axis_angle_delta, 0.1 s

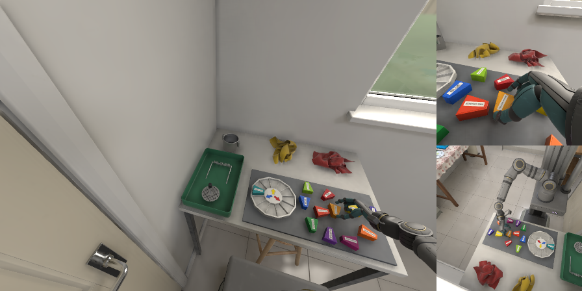R 465 -199 46, 9 63 -77, 99 -14 0, 34, tips 13 7 105, 13 71 106, 5 36 62. Base. Camera 18 181 704, 70 21 -69, 29 -96 0

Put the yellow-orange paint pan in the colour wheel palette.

position: 0.0 0.2 -1.2; rotation: -0.69 -0.23 -0.69 0.1; gripper: 2.9; thumb: 0.0 0.4 0.0; index: 0.0 -0.5 0.0; middle: 0.0 0.0 0.0
base: 0.0 0.0 0.0
